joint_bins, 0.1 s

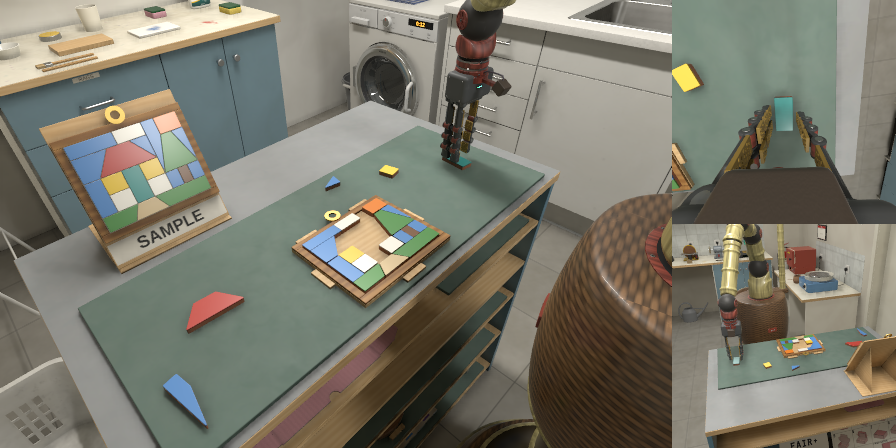R joints 35 21 38 88 0 33 -18, 487 -323 51, 0 0 -100, -31 -95 0, 40. Torso joints 254. Camera 205 543 545, 46 -62 -63, -82 -57 -4

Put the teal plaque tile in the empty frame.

128 129 129 128 128 126 128 51 128
